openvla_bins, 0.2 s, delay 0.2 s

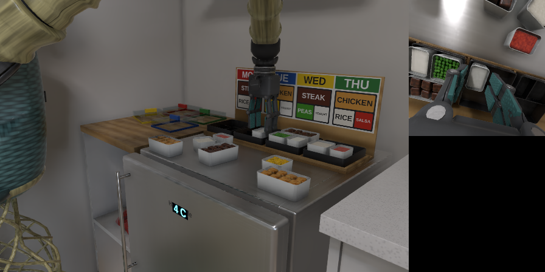R 179 -39 1015, 1 96 27, -68 -19 71, 49. Base. Camera 315, -1 -96 -27

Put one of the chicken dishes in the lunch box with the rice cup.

128 128 128 128 128 128 113 128 128 128
